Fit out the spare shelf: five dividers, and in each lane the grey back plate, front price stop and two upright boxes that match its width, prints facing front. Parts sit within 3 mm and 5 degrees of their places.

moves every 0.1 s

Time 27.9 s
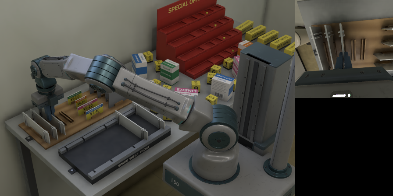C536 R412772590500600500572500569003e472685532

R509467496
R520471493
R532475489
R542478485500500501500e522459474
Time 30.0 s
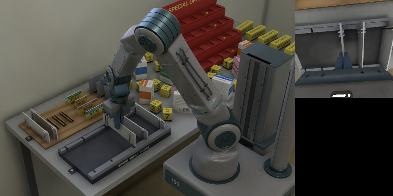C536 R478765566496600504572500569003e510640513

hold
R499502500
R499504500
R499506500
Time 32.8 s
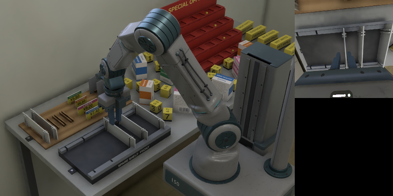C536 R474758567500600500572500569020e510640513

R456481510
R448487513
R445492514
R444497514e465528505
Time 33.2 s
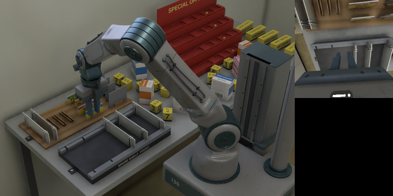C536 R453753572500600500572500569020e501646513

R443499514e465530507
R443503513e466532511
R444505514e468534515
R445508514e469537518
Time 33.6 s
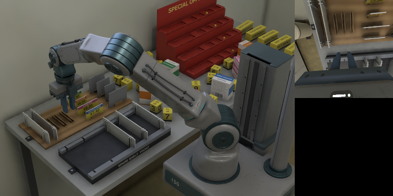C536 R431754578501600500572499569020e487660517

R445510514e470540520
R447515513e471544523
R451520512
R464524509
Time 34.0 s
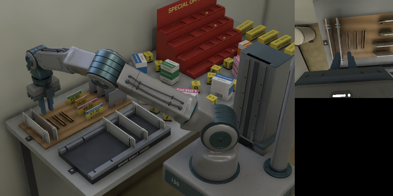C536 R410761583501600500572499569020e475677526

R478523506
R491514503
R497505501
hold
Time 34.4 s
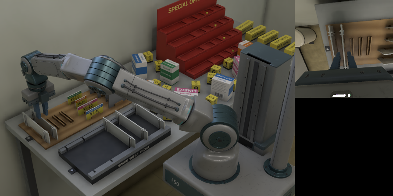C536 R406766584500600500572500569020e472685530

hold
hold
R500504500
R499510500
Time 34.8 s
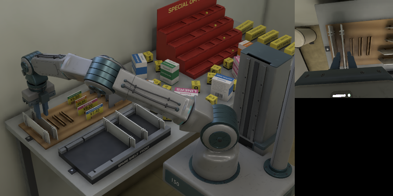C536 R406767584500600500572500569020e472685530

R500517500
R500519500
R500516500
R500512500
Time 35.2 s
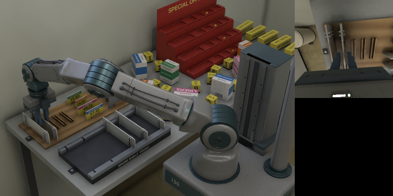C536 R406774584500600500572500569020e471688530

R500506500
hold
hold
R500500500500500500480
hold
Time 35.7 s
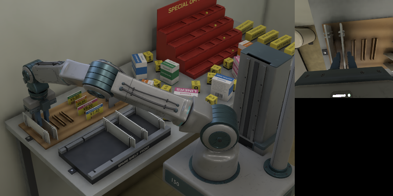C536 R406775584500600500572500569017e471689530

hold
hold
hold
hold
R500486500
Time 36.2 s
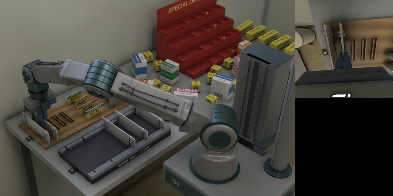C536 R406775584500600500572500569003e470689530

R502472499
R510464493
R521468486500500501500
R532473478
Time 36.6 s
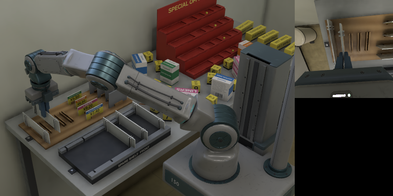C536 R411762580499600500572501569003e474679526

R541478473501500500500e524456465
R546484470501500500500e527458463
R547489468501500500500
R548493468501500500500
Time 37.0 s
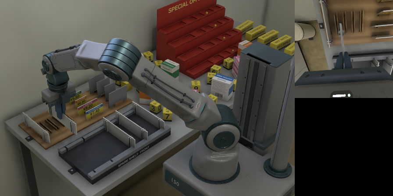C536 R430756568498600502572501569003e486661512

R548496468501500500500
R548499469
R547503469501500500500
R545510470
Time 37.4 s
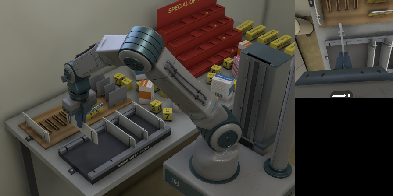C536 R449756556497600503572500569003e500648504

R541516472501500501500
R529520481
R517520489
R506514496
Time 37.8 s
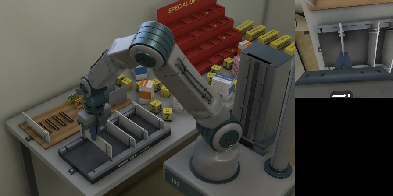C536 R460764548496600504572500569003e507644501

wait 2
R500499500
hold
R500501500
R500503500
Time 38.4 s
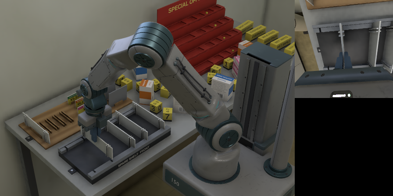C536 R460765548496600504572500569003e506644501

R500506500
R500507500
R501507499
R501505499e496504498
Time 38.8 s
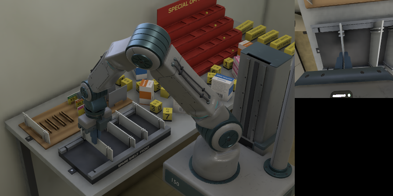C536 R460767548496600504572500569003e504645502

R501505499499500499500
R500507500
R499508501498500498500
R499508501497500498500
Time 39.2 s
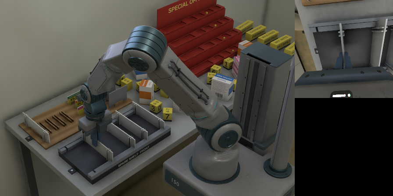C536 R460770548498600502572500569003e502647502

R499506500497500498500
hold
R500501500
hold
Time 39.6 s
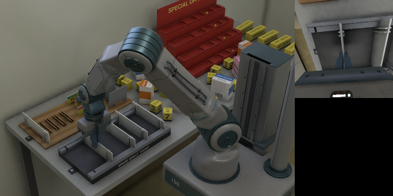C536 R460771548499600500572500569003e500648503

hold
R500500500500500500517
hold
hold
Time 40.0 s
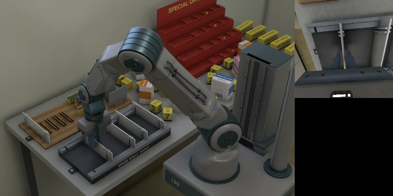C536 R460771548499600500572501569020e500648503

hold
hold
hold
R500498500
R500486500
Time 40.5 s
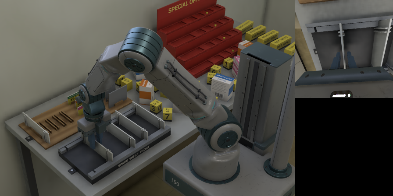C536 R460771548500600500572501569020e500648503

R500474501
R496467502
R490470505
R477475511
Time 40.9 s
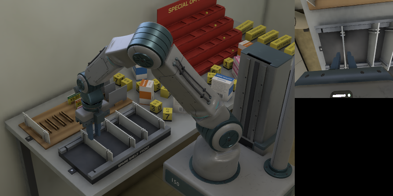C536 R458760549499600500572501569020e506644502

R466480518
R457486522
R453491523
R452496524
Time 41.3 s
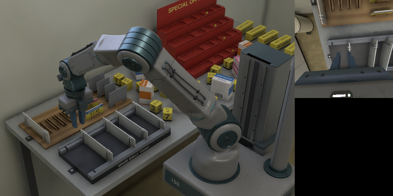C536 R442753557500600500572500569020e497650505

R452499524e466531514
R452502524
R452505524
R452508524
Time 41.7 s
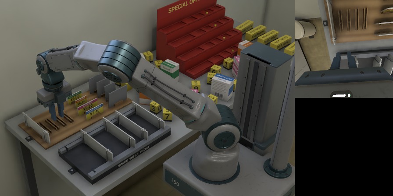C536 R422754567500600500572500569020e484663512

R453511524
R455516522
R460520520
R471523514
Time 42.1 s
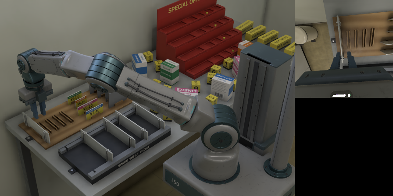C536 R405760576500600500572500569020e473681525

R483522508
R493514503
hold
hold
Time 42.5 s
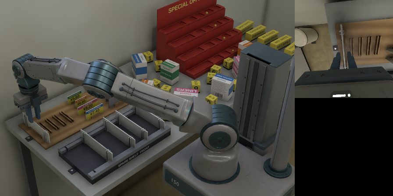C536 R400766578500600500572500569020e471688529

hold
hold
R499504500501500500500
R499510500
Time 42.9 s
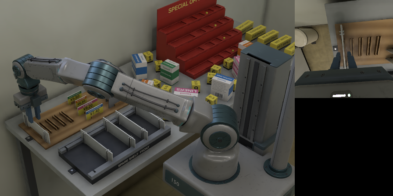C536 R400767578500600500572500569020e471688529

R500516499
R500518499
R500516500
R500513500
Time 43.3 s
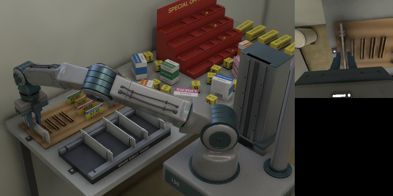C536 R400774578500600501572500569020e469691529

hold
hold
R500500500
R500500500500500500480
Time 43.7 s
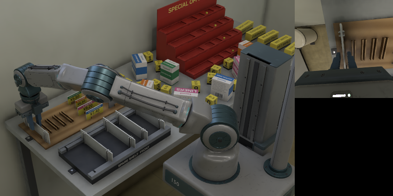C536 R400775578500600501572500569017e469692529

hold
hold
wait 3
R501486499
R502473498
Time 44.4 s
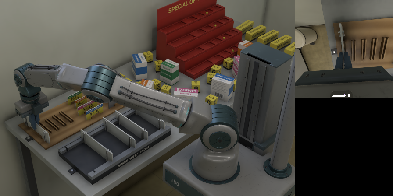C536 R400774578500600500572500569003e469691529

R508465492e508476487
R518469485e511469477
R527473475501500500500
R535477468
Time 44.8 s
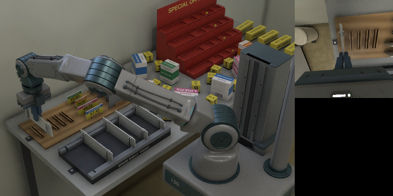C536 R406761572499600501572500569003e474678520

R540483463501500501500
R541488462
R542493462501500500500
R541496463501500500500
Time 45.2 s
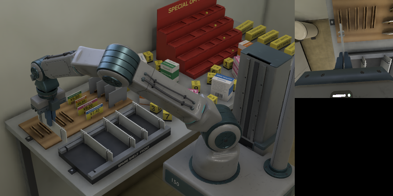C536 R422755557497600502572500569003e487661506

R541500462e533472471
R541503462501500501500e532476473
R539510464
R535515468
